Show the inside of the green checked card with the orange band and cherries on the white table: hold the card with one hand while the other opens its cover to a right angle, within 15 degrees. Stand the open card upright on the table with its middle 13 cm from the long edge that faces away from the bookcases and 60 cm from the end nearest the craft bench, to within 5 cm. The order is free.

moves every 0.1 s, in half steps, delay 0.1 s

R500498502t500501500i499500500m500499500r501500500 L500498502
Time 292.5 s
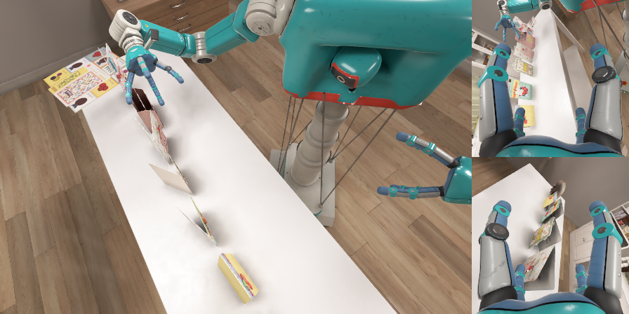C560 R437614369545531416412502453126t500427623i572500623m500572623r428500623e459640447 L573609306430541558566507575126t500573623i573500623m500427623r427500623e659625313

R502492494502500500500t500509500i491500500m500491500r509500500
R506480482506502500500t500512500i488500500m500488500r512500500
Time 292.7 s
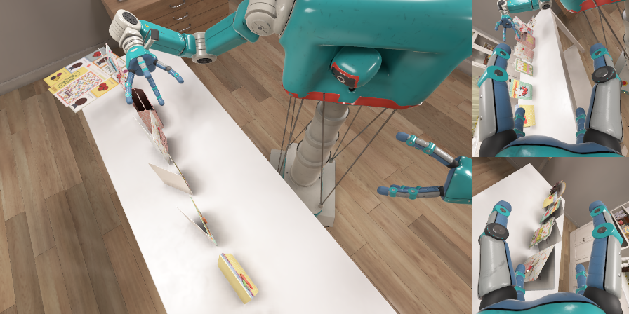C560 R437614369545531416412502453126t500428623i571500623m500571623r429500623e459640447 L573609306430541558566507575126t500573623i573500623m500427623r427500623e659625313

R510466468510502500500t500511499i489500499m500489499r511500499
R512456456514502502500t500508499i490500499m500490499r510500499
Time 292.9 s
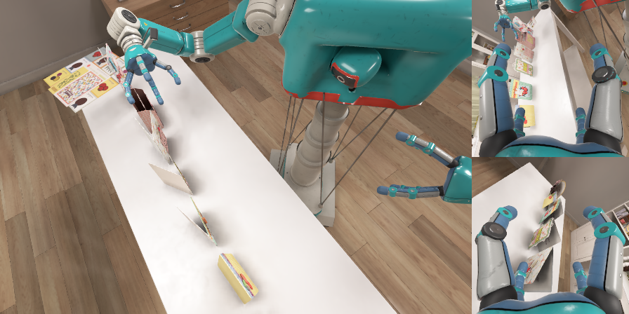C560 R437611366544533417411503454111t500438623i562500624m500562624r438500624e457639447 L573609306430541558566507575126t500573623i573500623m500427623r427500623e659626313

R512450448518504502500t500506500i489500500m500489500r511500500
R514448444522504500500t500505500i488500500m500488500r512500500
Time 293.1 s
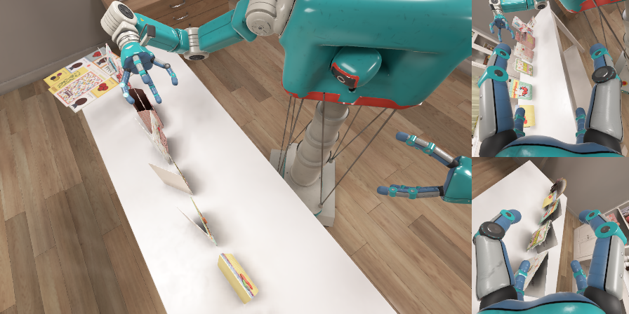C560 R438607360543539419411505455101t500442623i556500623m500556623r444500623e453634445 L573609306430541558566507575126t500573623i573500623m500427623r427500623e659626313

R516448444524504500500t500505500i488500500m500488500r512500500
R514450442524506502500t500506500i488500500m500488500r512500500
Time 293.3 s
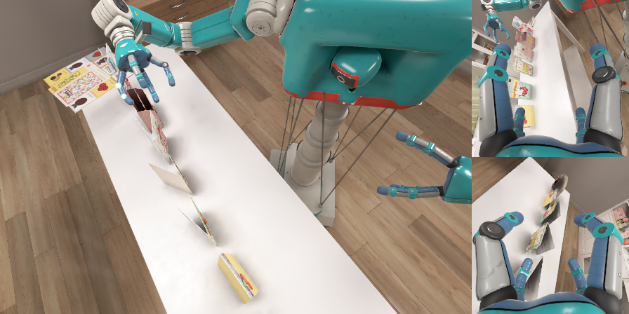C560 R440601354543546422410510457090t500446623i549500623m500549623r451500623e447627442 L573609306430541558566507575126t500573623i573500623m500427623r427500623e659626313

R514456440526506502500t500508500i488500500m500488500r512500500
R514460440526506502500t500509500i488500500m500488500r512500500
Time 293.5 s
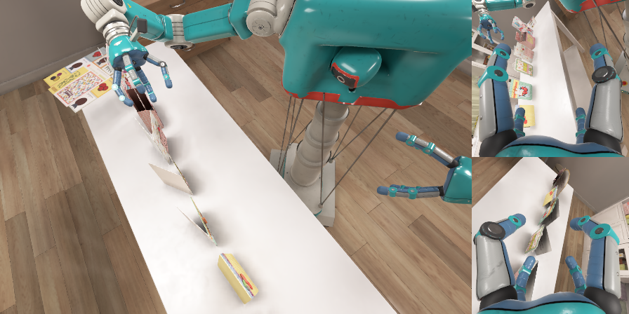C560 R441597348541554426409513460080t500449623i542500623m500542623r458500623e442617438 L573609306430541558566507575126t500573623i573500623m500427623r427500623e659626313

R514466440524504502500t500509500i488500500m500488500r512500500
R514474438524504502500t500511500i488500500m500488500r512500500
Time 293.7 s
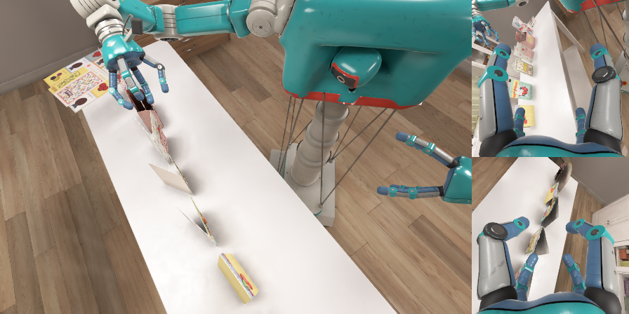C560 R443593341539561431409516463067t500455623i535500623m500535623r465500623e437607433 L573609306430541558566507575126t500573623i573500623m500427623r427500623e659626313

R514484436526506500500t500512500i488500500m500488500r512500500
R514492434526506500500t500512500i488500500m500488500r512500500e502368460
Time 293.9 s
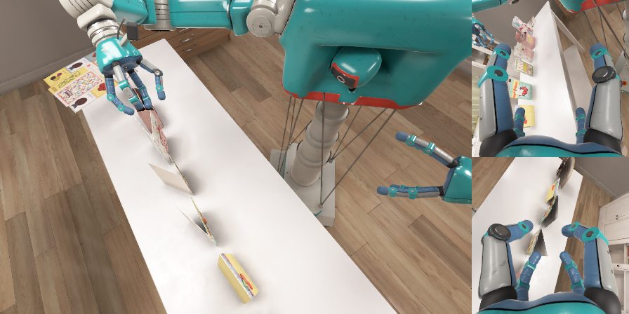C560 R444591334538568437408520466054t500462623i529500623m500529623r471500623e435596428 L573609306430541558566507575126t500573623i573500623m500427623r427500623e659626313

R512502444522504502500t500512500i494500500m500494500r506500500e522344474
R506508460518502502500t500512500i495500500m500495500r505500500
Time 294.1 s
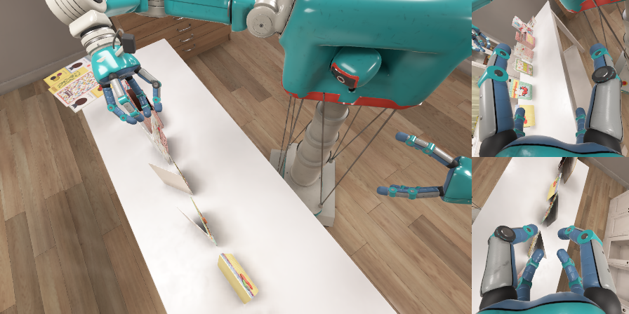C560 R446591327537574443408523470039t500469623i522500624m500522624r478500624e435582424 L573609306430541558566507575126t500573623i573500623m500427623r427500623e659626313

R502514468516504500500t500505500i497500499m500497499r503500499 L502496502
R500516464514504500500t500509496i483500492m500483492r517500492
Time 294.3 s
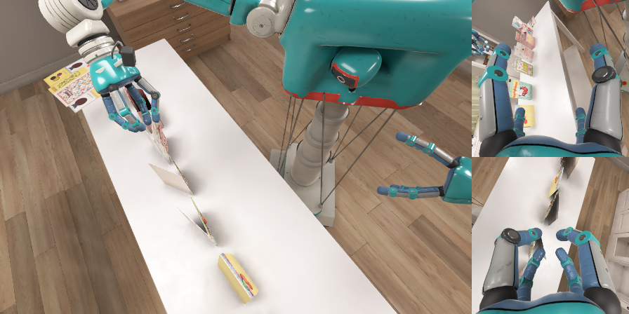C560 R446592323536578448407524472030t500477623i520500623m500520623r480500623e440564422 L573609306430541558566507575126t500573623i573500623m500427623r427500623e659626313

R506528454518504502500t500504499i498500499m500498499r502500499
R508538446522504502500t500511495i486500493m500486493r514500493
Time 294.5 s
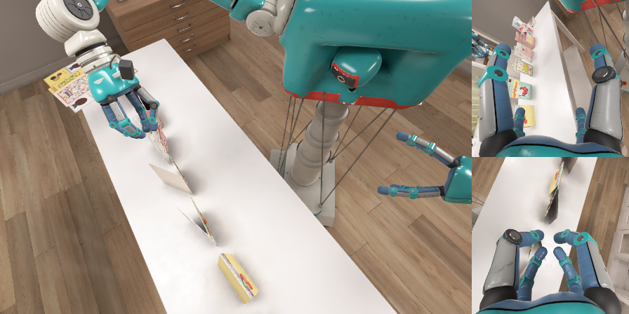C560 R446594318535581452407525475018t500481621i512500620m500512620r488500620e446550416 L573609306430541558566507575126t500573623i573500623m500427623r427500623e659625313

R510546444524504500500t500500502i507500503m500507503r493500503
R512550446522504500500t500504498i493500497m500493497r507500497
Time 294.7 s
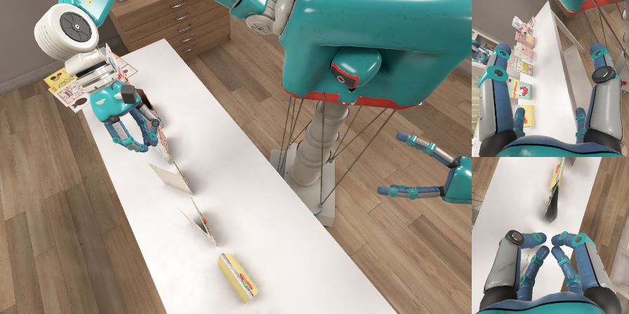C560 R447599312534585459406527479010t500485620i509500619m500509619r491500619e451545405 L573609306430541558566507575126t500573623i573500623m500427623r427500623e659625313

R514554448520504502500t500496503i509500504m500509504r491500504e522520412
R516556452518504502500e514534420
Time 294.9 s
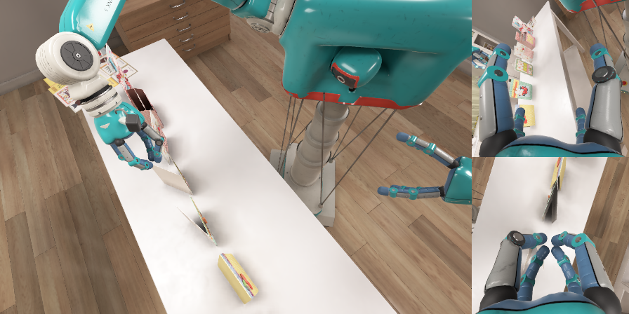C560 R448605306533588466406529482012t500485621i510500619m500510619r490500619e455544394 L573609305430541558566507575126t500573623i573500623m500427623r427500623e659625313

R516558460514502500500e510538436
R518558466e500542456
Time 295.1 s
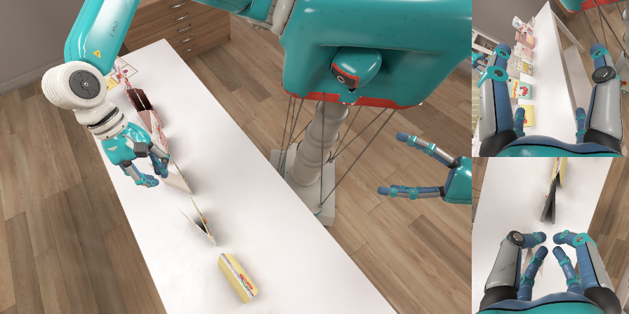C560 R450612301532590472406529485020t500482623i516500622m500516622r484500622e457548385 L573609306430541558566507575126t500573623i573500623m500427623r427500623e659625313

R516548476502502500500e492538476
R512534486e492528488
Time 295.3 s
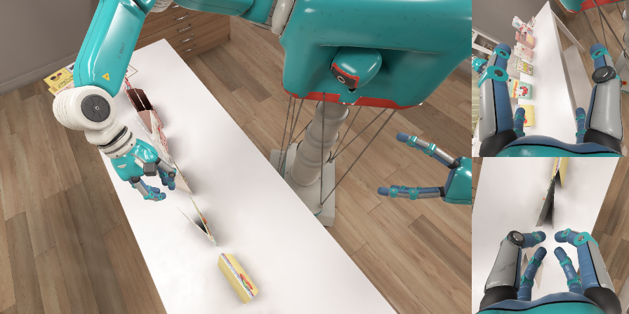C560 R452618297533591473406530486023t500482623i518500623m500518623r483500623e457553380 L573609305430541558566507575126t500573623i573500623m500427623r427500623e659625313

R508516496e494514496
R504504500
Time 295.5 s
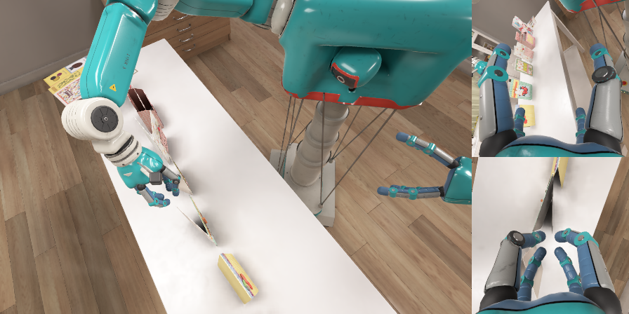C560 R453622296532591474405530487023t500482623i518500623m500518623r482500623e456556378 L573609306430541558566507575126t500573623i573500623m500427623r427500623e659625313

hold
hold
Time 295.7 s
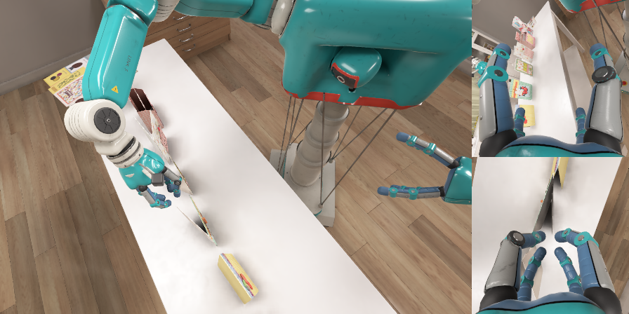C560 R453622296532591473405530487023t500482623i518500623m500518623r482500623e456556378 L573609306430541558566507575126t500573623i573500623m500427623r427500623e659625313

hold
hold
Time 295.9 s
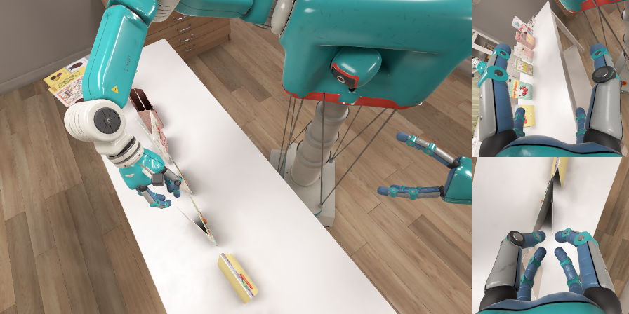C560 R453622296532591473405530487023t500482623i518500623m500518623r482500623e456556378 L573609306430541558566507575126t500573623i573500623m500427623r427500623e659625313

R500494504
hold
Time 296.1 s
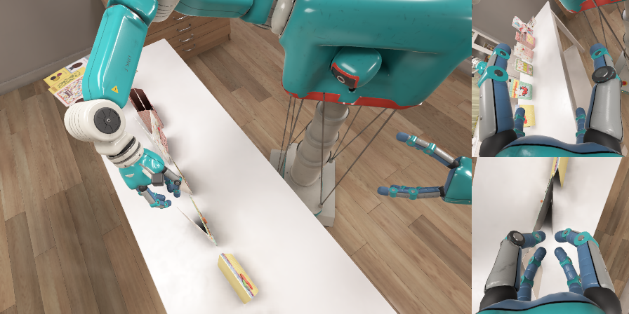C560 R453622296532591473405530487023t500482623i518500623m500518623r482500623e456556378 L573609306430541558566507575126t500573623i573500623m500427623r427500623e659625313

R500496504
L500498502
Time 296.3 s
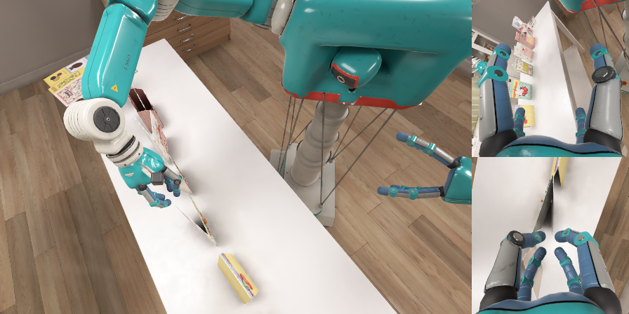C560 R453622296532591473405530487023t500482623i518500623m500518623r482500623e456556378 L573609306430541558566507575126t500573623i573500623m500427623r427500623e659625313

hold
R500496504
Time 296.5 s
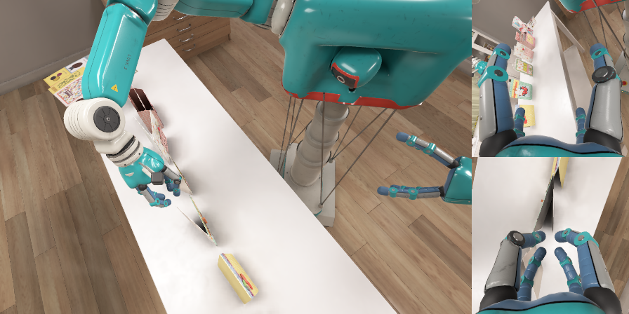C560 R453622296532591473405530487023t500482623i518500623m500518623r482500623e456556378 L573609306430541558566507575126t500573623i573500623m500427623r427500623e659625313

R502490520
R502484538
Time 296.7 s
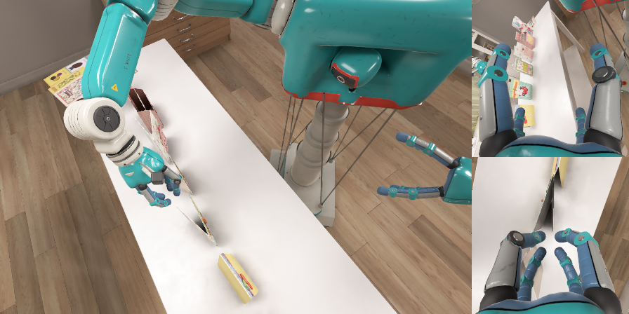C560 R453621297532591473405530487023t500482623i518500623m500518623r482500623e456556379 L573609305430541558566507575126t500573623i573500623m500427623r427500623e659626313

R504476562
R504472580
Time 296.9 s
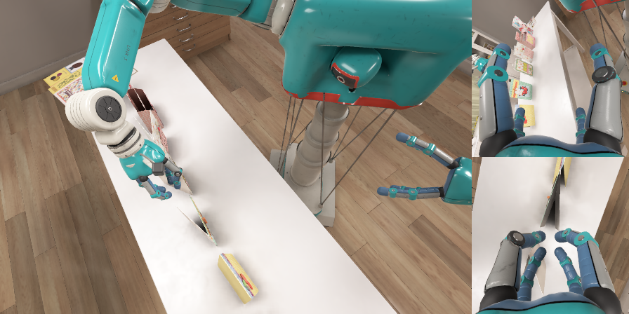C560 R453620302532591473405530487023t500482623i518500623m500518623r482500623e454554383 L573609305430541558566507575126t500573623i573500623m500427623r427500623e659626313

R504468588
R506468588
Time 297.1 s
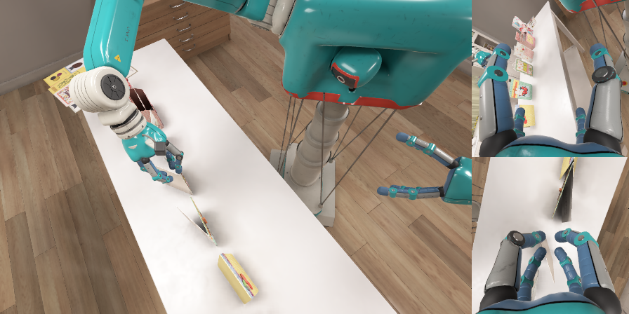C560 R454617311532591473405530487023t500482623i518500623m500518623r482500623e451552392 L573609306430541558566507575126t500573623i573500623m500427623r427500623e659626313

R506470588
R506470584500498500500
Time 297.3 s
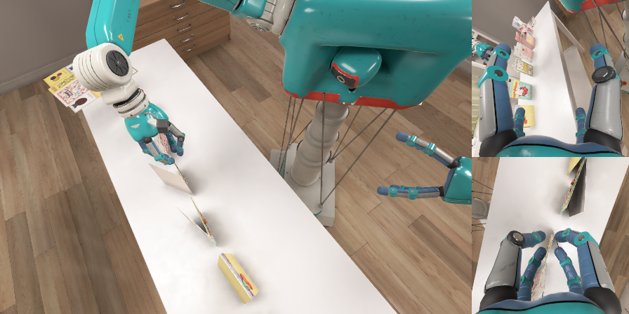C560 R455614320532591473405530487023t500482623i518500623m500518623r482500623e447552403 L573609306430541558566507575126t500573623i573500623m500427623r427500623e658626313

R504474570
R502480552500500500500
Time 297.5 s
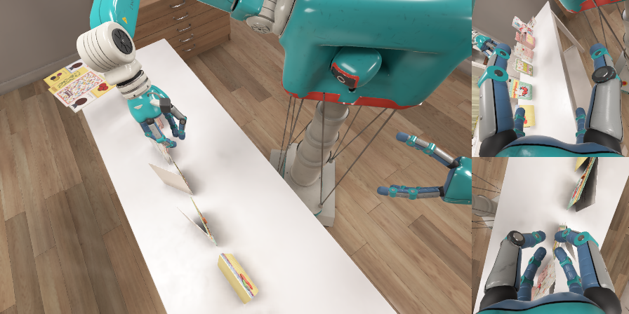C560 R455611329532591473406530486023t500482623i518500623m500518623r482500623e443556413 L573609306430541558566507575126t500573623i573500623m500427623r427500623e658626313

R502488530
hold
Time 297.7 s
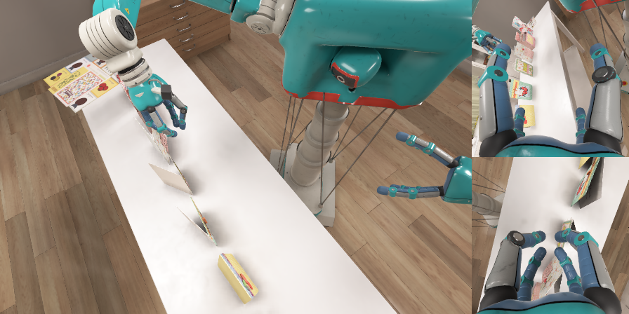C560 R455609334532591473405530486023t500482623i518500623m500518623r482500623e441561420 L573609306430541558566507575126t500573623i573500623m500427623r427500623e658626313

hold
hold
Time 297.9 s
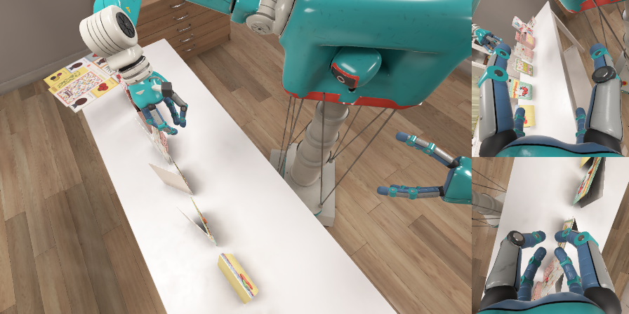C560 R456609334532591473405530486023t500482623i518500623m500518623r482500623e440563421 L573609306430541558566507575126t500573623i573500623m500427623r427500623e659626313

hold
R498498502
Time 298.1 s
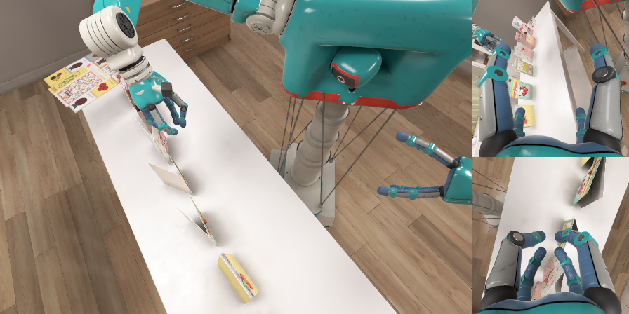C560 R456609334532591473405530486023t500482623i518500623m500518623r482500623e440563421 L573609306430541558566507575126t500573623i573500623m500427623r427500623e659626313

R496496502500502502500
R490494502498504500500
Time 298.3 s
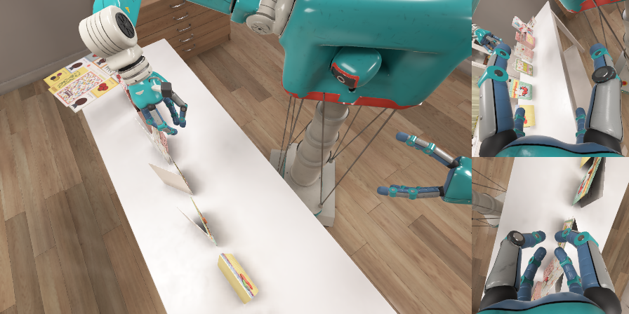C560 R455609334532591473405530487023t500482623i518500623m500518623r482500623e440563421 L573609306430541558566507575126t500573623i573500623m500427623r427500623e659626313

R484494502496504500500
R476494502496506500500
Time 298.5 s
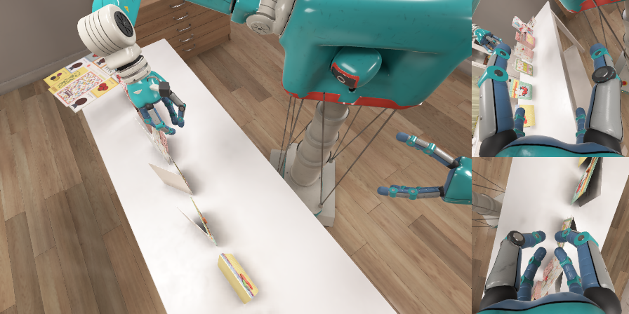C560 R454609334532590472405530488023t500482623i518500623m500518623r482500623e440563421 L573609306430541558566507575126t500573623i573500623m500427623r427500623e659626313

R472492502496506500500
R470492502496508500500
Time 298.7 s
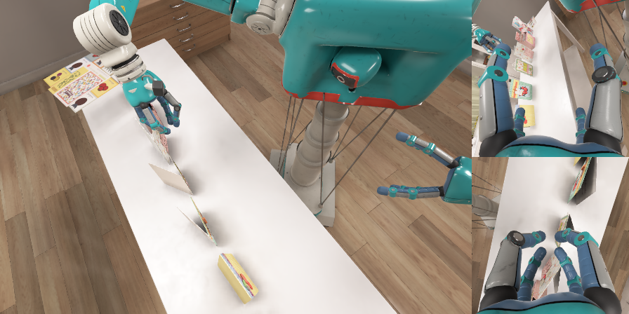C560 R451608334531590470405529490023t500482623i518500623m500518623r482500623e439565422 L573609306430541558566507575126t500573623i573500623m500427623r427500623e659626313

R466494502496508498500e494518508
R464496500496508498500e492524506
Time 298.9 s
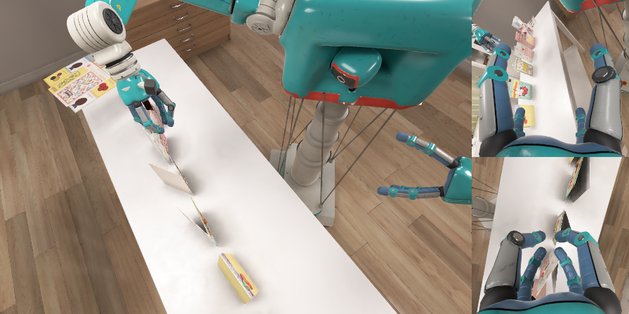C560 R448608334530590468405529492023t500482623i518500623m500518623r482500623e439566423 L573609306430541558566507575126t500573623i573500623m500427623r427500623e659626313

R464498498496510498500e490530502
R466500496496510496500e490532500
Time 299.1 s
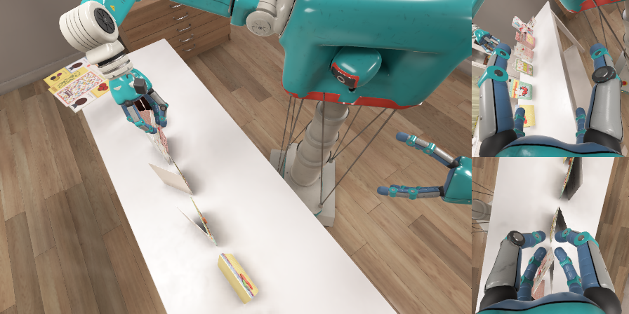C560 R444608334530589465405530494023t500482623i518500623m500518623r482500623e438568424 L573609306430541558566507575126t500573623i573500623m500427623r427500623e659626313

R468504494496508496500e490534496
R470508492496506494500e490536492
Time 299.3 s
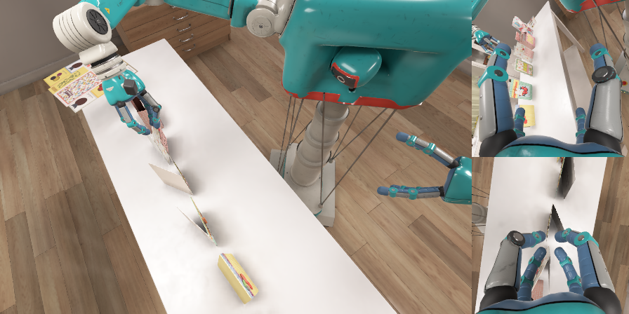C560 R440608333531588463405532497023t500482623i518500623m500518623r482500623e437572424 L573609306430541558566507575126t500573623i573500623m500427623r427500623e659625313

R474510486496506494500e490538486
R480512480498504494500e490538476
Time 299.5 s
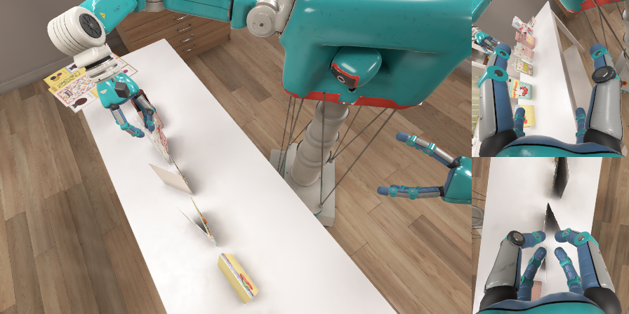C560 R437609332532586461406534499023t500482623i518500623m500518623r482500623e436576423 L573609306430541558566507575126t500573623i573500623m500427623r427500623e659625313

R486514476498502496500e492532472
R492514470500500496500
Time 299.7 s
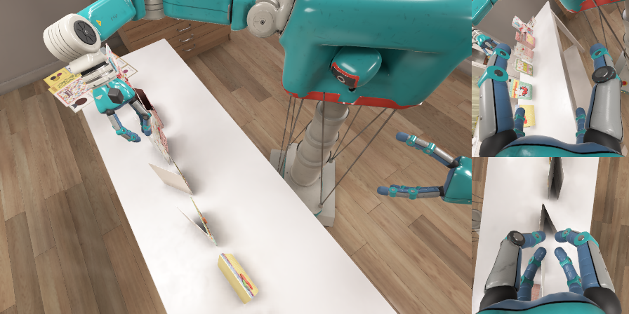C560 R435611330533585460407536500023t500482623i518500623m500518623r482500623e435580420 L573609306430541558566507575126t500573623i573500623m500427623r427500623e659625313

R500514466500498496500
R506510460500496496500e496524452
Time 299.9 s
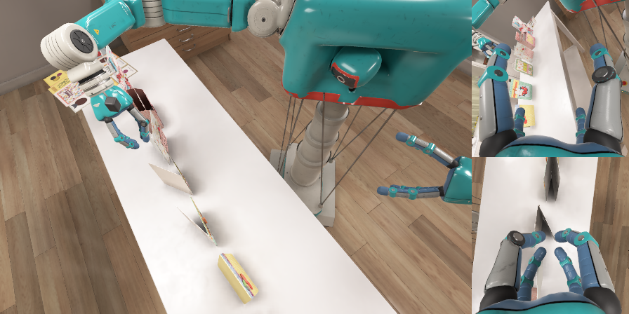C560 R435613326535585461407538499023t500482623i518500623m500518623r482500623e434583417 L573609306430541558566507575126t500573623i573500623m500427623r427500623e659626313

R512510458502496498500e500518452
R516506456502494500500e502512450
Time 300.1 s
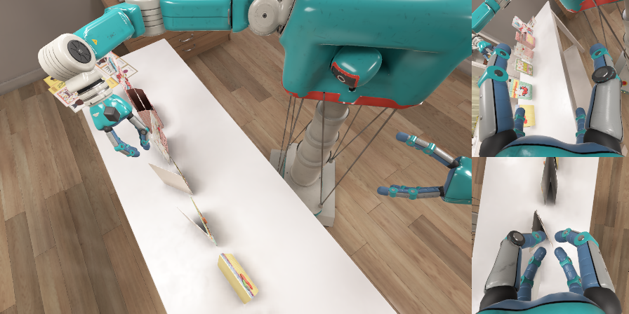C560 R435614321537585462408539498023t500482623i518500623m500518623r482500623e434586411 L573609306430541558566507575126t500573623i573500623m500427623r427500623e659625314

R520502456504494500500e504510446 Le500500500
R522494456504492502500e508500446
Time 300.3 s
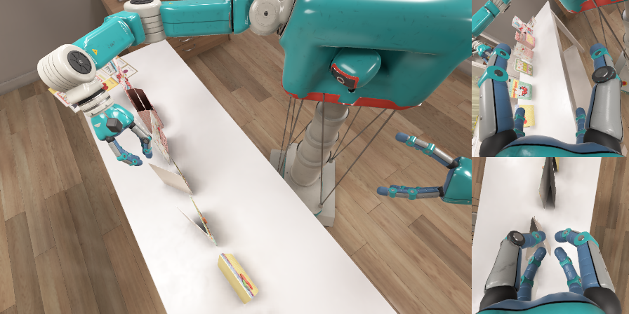C560 R437615316538585464408539496023t500482623i518500623m500518623r482500623e434588406 L573609305430541558566507575126t500573623i573500623m500427623r427500623e658626313

R526496458504492504500e508498448 Le500504502
R526492460502492506500e510494452 Le500502502
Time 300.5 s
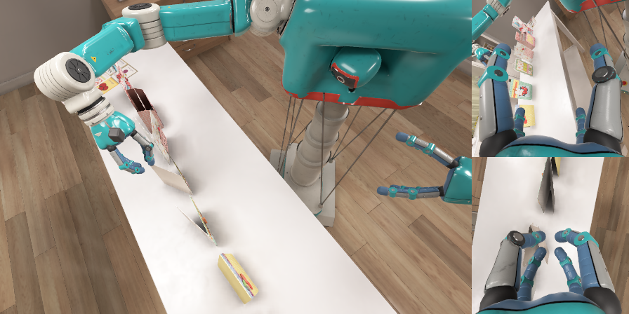C560 R440616312538586467408538494023t500482623i518500623m500518623r482500623e434588399 L573609306430541558566507575126t500573623i573500623m500427623r427500623e659626313

R524488464502492506500e510490454 Le498500500
R522486468504494508500e512490460
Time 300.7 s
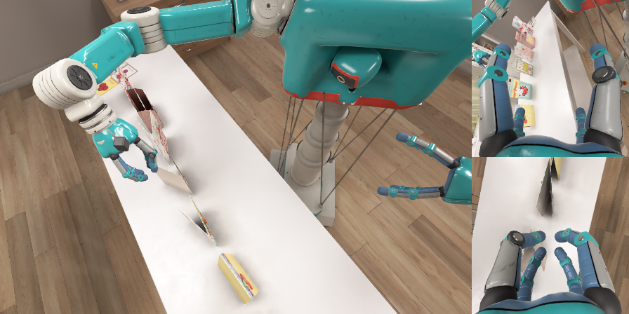C560 R443615307537587469407536491023t500482623i518500623m500518623r482500623e435587394 L573609305430541558566507575126t500573623i573500623m500427623r427500623e658626313

R522486472502494508500e510486460
R520486474502494506500e512488468
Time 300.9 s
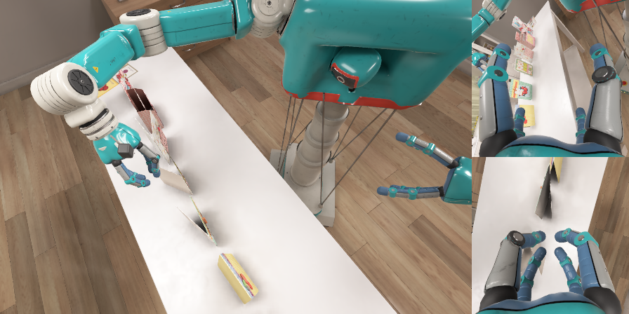C560 R445614303535589471406534490023t500482623i518500623m500518623r482500623e437586389 L573609306430541558566507575126t500573623i573500623m500427623r427500623e658626313

R516486480502496506500e510486474
R512490486502498506500e508492480
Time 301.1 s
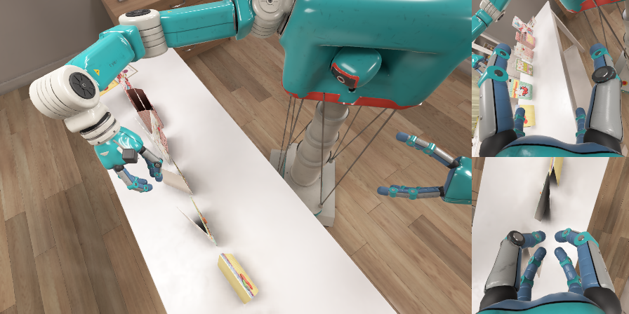C560 R447613301534590472406532488023t500482623i518500623m500518623r482500623e438584386 L573610306430541558566507575126t500573623i573500623m500427623r427500623e658626313

R508486490500498504500e506492488
R506494496e502496494
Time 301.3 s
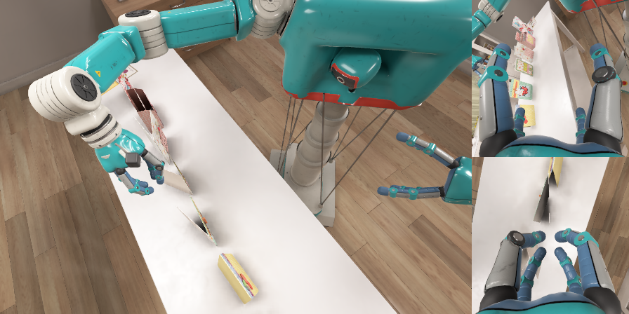C560 R448612299532591473405530487023t500482623i518500623m500518623r482500623e439583383 L573609305430541558566507575126t500573623i573500623m500427623r427500623e658626313

Re502498498
hold
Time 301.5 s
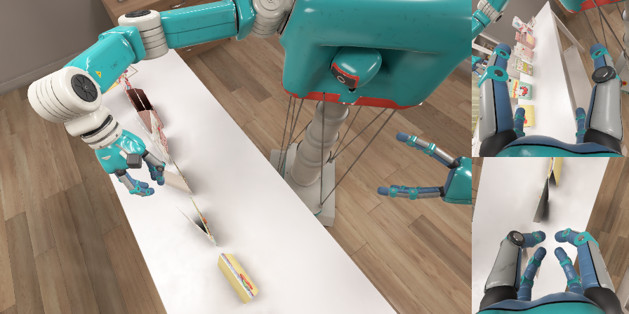C560 R449611298532591473405530487023t500482623i518500623m500518623r482500623e439583382 L573609305430541558566507575126t500573623i573500623m500427623r427500623e658626313

hold
hold
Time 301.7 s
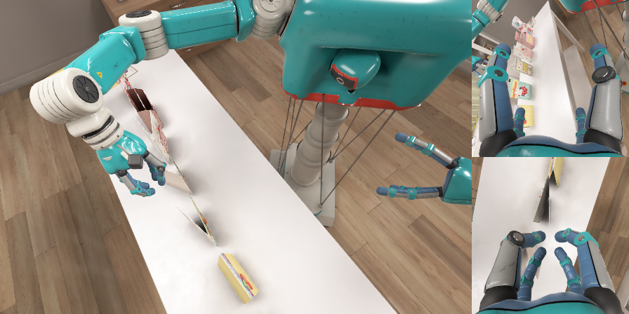C560 R449611298532591473405530487023t500482623i518500623m500518623r482500623e439583382 L573609306430541558566507575126t500573623i573500623m500427623r427500623e658627313

R508512498
R514528494
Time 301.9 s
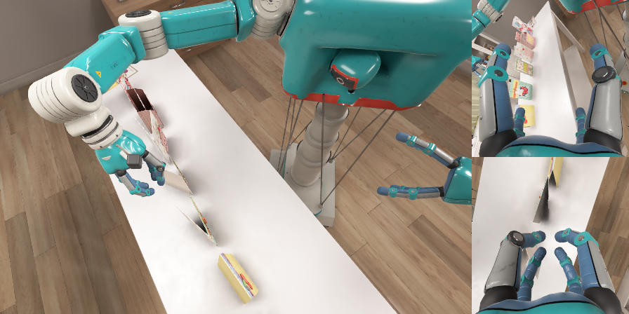C560 R449611298532591473405530487023t500482623i518500623m500518623r482500623e439583382 L573609306430541558566507575126t500573623i573500623m500427623r427500623e658626313

R522546488500498500500
R526558482
